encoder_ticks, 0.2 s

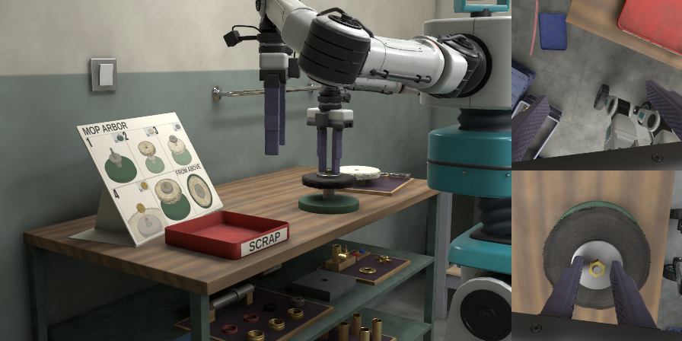R joints 77 32 -76 84 -102 96 149, 524 -175 930, 0 0 -100, -99 16 0, 36. L joints 121 84 -98 124 -74 107 -108, 320 371 1075, 0 0 -100, 50 -87 0, 128. Torso joints 393. Base. Camera -359 1329 1227, 60 -79 -17, -80 -60 -1
2926,2416,1185,3007,891,3141,3748,36,3423,3007,935,3463,1202,3265,822,128,393,0,0,2048

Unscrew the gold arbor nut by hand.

2927,2416,1185,3007,891,3141,3746,0,3423,3007,935,3463,1202,3266,822,128,393,0,0,2048
